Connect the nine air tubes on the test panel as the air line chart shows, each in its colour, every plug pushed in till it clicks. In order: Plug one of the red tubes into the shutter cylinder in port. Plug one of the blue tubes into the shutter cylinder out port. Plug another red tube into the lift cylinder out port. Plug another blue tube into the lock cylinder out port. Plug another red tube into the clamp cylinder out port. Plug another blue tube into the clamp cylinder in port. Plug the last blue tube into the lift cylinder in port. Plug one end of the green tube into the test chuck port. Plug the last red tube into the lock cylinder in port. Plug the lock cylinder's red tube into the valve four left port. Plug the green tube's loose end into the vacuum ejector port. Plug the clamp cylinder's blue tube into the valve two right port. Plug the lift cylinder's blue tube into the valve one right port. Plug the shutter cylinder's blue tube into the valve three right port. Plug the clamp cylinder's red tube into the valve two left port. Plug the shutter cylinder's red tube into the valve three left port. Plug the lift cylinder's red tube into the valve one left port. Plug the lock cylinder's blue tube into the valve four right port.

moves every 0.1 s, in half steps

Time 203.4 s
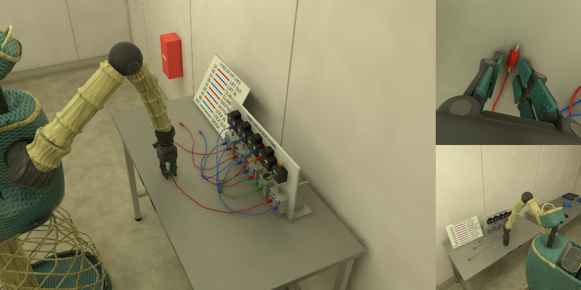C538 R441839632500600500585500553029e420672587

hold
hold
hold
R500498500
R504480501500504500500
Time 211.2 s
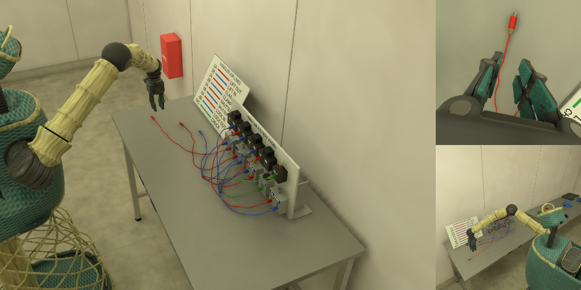C538 R416816736500600499587500549029e401693633

R463570543503492501500e524574530
R474562531e514560525
R482548522e512548517
R486534515e514536510
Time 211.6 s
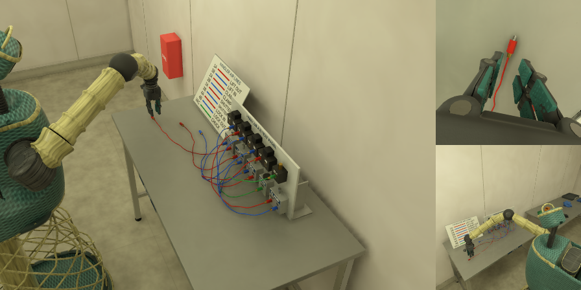C538 R410828743500600500586500551029e405708639

R494520506e511522503
R498508501e504508501
Re502500499
hold
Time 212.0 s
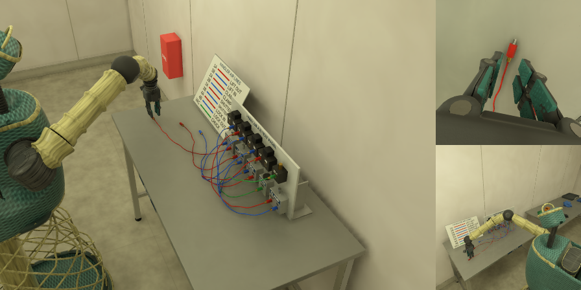C538 R410830743500600500586500551029e406710640

R500500500
R500508500
R500520500
R498530501e506522506
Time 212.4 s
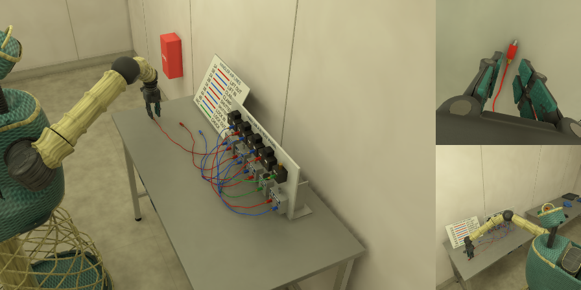C538 R410833743500600500586500551029e406712640

R498538501e518534503
R498534501e519534500
R500526500e511524501
R500514500e503512503
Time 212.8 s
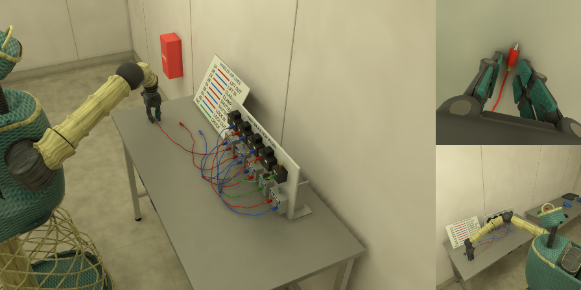C538 R409839744500600500586500551029e409718641

Re499502503
hold
hold
R500500500499502498471
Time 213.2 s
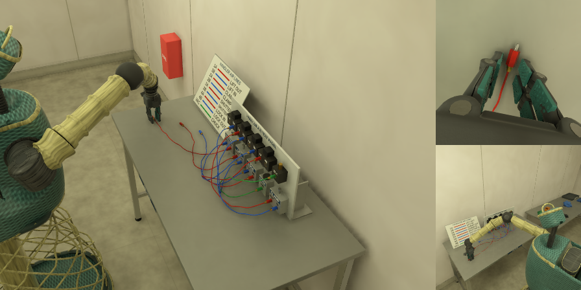C538 R409840744500600500586500550029e409718641

hold
R498498501500500500500
hold
R503486495
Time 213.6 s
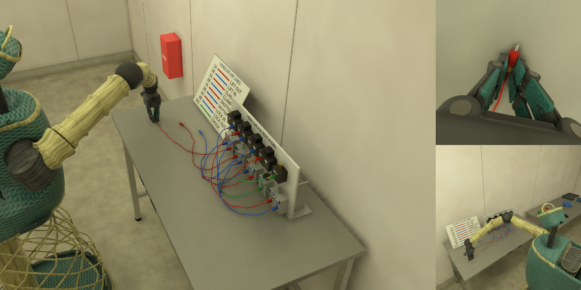C538 R409839744500600500587500550014e409718641

R505464490500502500500
R518436476500510500500e515452466
R532416454500522500500
R547410435500530500500
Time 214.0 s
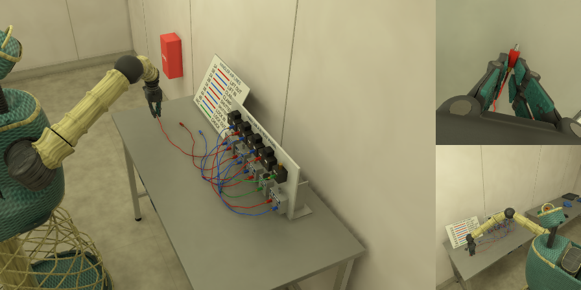C538 R414825736501600501592499540014e411707634

R553416423499534503500
R559426414499534503500
R566434408498536501500e524430417
R567444406498536501500
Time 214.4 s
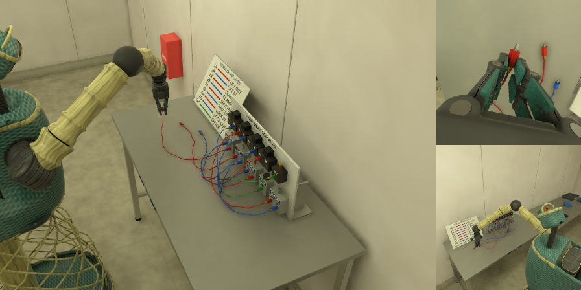C538 R427810718501600501599499515014e415690618

R570454403498536501500
R571462400498536501500
R573470398498534501500
R574474395500534500500e522464418
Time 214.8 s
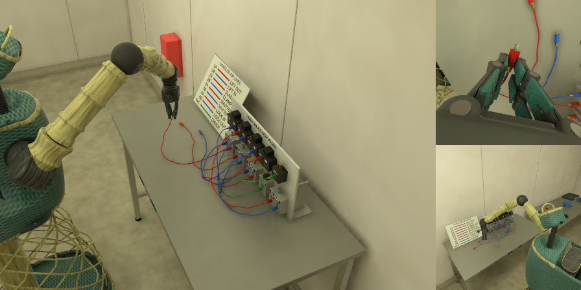C538 R441803699500600500600500492014e419679601

R575476397500536500500
R573476398498534501500
R573476398498534501500
R571476398498534501500
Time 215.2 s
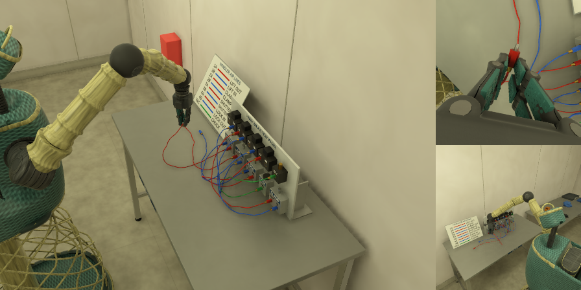C538 R459797674500600501593500463014e422672583

R572476396498534501500e510478424
R573474398500534500500e510482426
R573476398500536500500e505484429
R571474400498534501500e501486435
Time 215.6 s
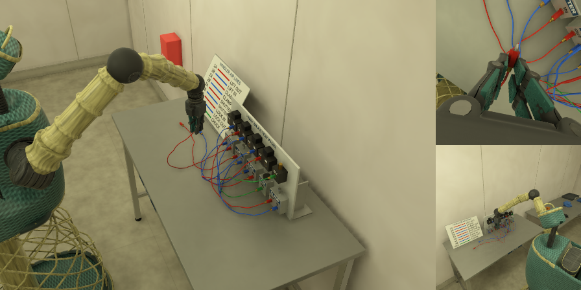C538 R473792654500600501582501443014e424667567

R573474398497534499500e502488439
R575474399497534499500
R575478399500534500500
R576484409500534500500
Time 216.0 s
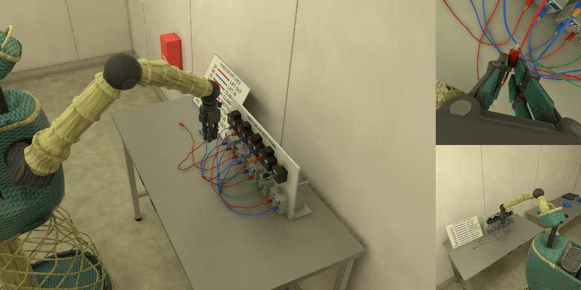C538 R489787632500600501565501424013e425666553

R581494424497532499500
R582508447497526499500e526526490
R579520471497520499500
R569524485499516498500
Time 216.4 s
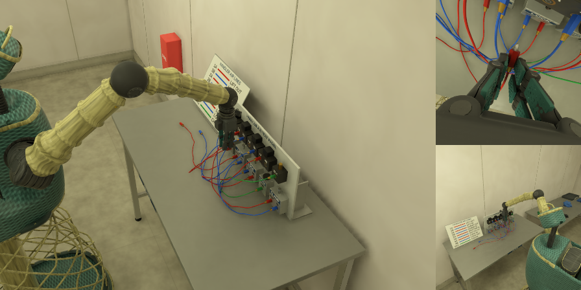C538 R507788620500600500549500413013e430671549

R555522495499512498500
R539516498499508498500
R527512500499506498500
R516508499
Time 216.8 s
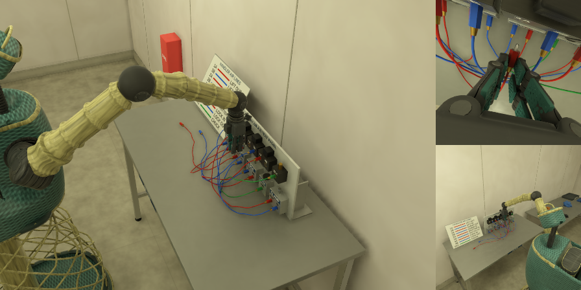C538 R517792619500600500542500409013e434676553

hold
R502498499
hold
hold
hold
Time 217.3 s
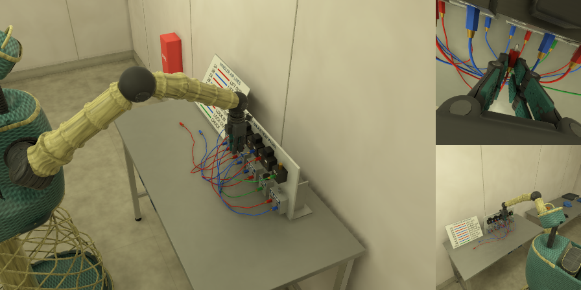C538 R518792619500600500542500409013e435677553

R506498513501500502500
R513498521499500504500
R517500520
R516502516
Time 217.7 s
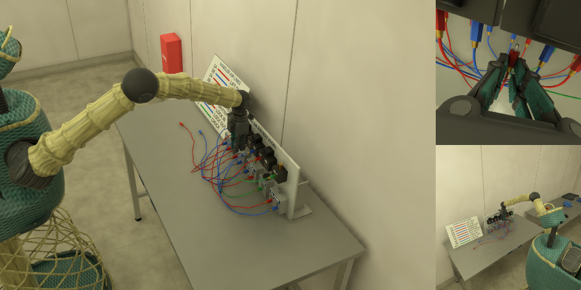C538 R520793622498600499542500409013e437680556

R514498510
R510498505
R510500505
R510500505
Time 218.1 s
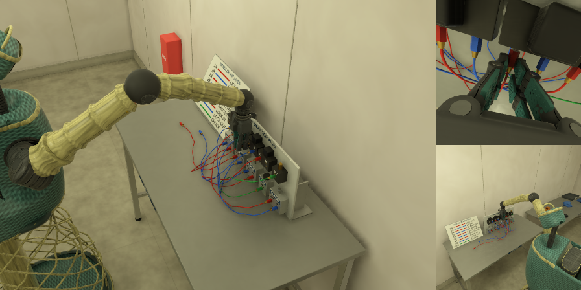C538 R523792623498600499542500409014e438682558

R510500505
R513500507
R515500508
R515500508
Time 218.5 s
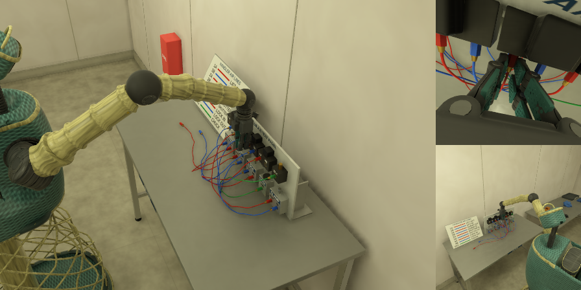C538 R524792624498600499542500409014e439684559

R510500505
hold
R505500503
R498500501
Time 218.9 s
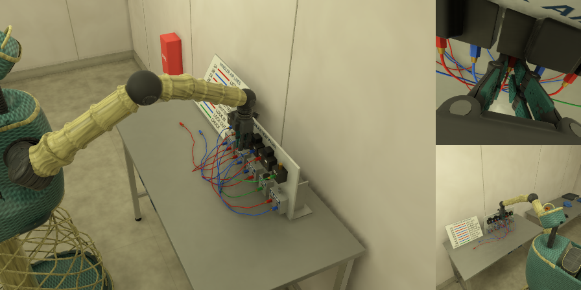C538 R524792624497600499542500409013e439684559

R497500499
hold
hold
R496498501500500500515
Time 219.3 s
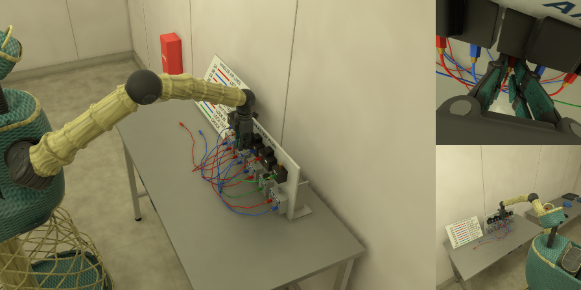C538 R524793624499600500542500409013e439683559

hold
R498498501
hold
R493488498
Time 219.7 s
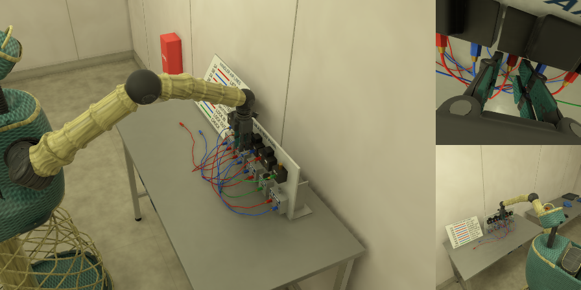C538 R524792624499600500542500409029e438683558

R479468492e485476479
R451452497500490500500
R414450508500472500500
R398460534500454500500
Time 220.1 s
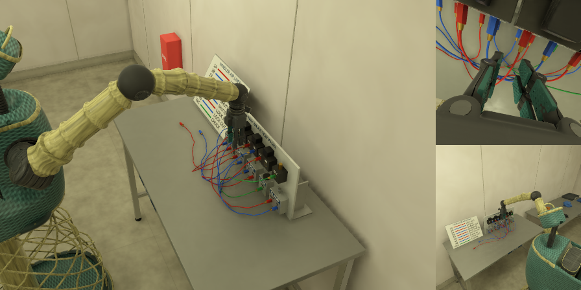C538 R517786623499600500547500412029e432674553

R398478563500444500500e472468496
R410494589498440501500e488490521
R427504607498440501500e500506540
R437508614501442502500
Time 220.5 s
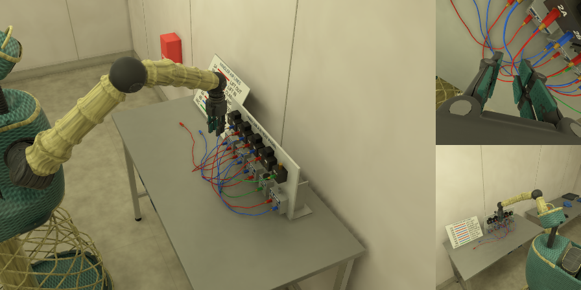C538 R494782641500600499582499443029e428670557

R440510617501444502500
R442510617500444500500
R444510616502444499500
R444510616503444501500e509532562
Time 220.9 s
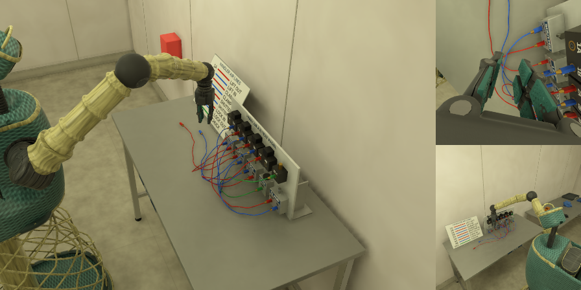C538 R482784666500600499598500482029e429674571

R444510616503444501500e508538567
R444510616502444499500e504538572
R444510616502446499500e501538575
R442512615500446500500e497542578
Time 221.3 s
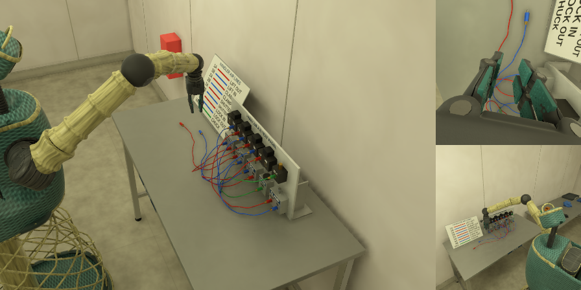C538 R471786688500600499598500519029e430683587

R444516614500446500500
R448532608502450499500
R452556601503456501500
R461582582502470499500
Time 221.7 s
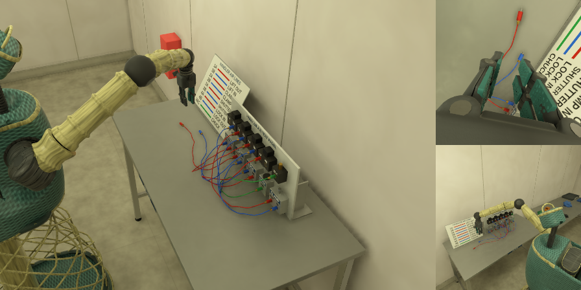C538 R458793715500600499581501558029e428694606

R472604559502484499500e502572560
R481612540502494499500e506570546
R487608527502498499500e504562539
R490592522e501552531
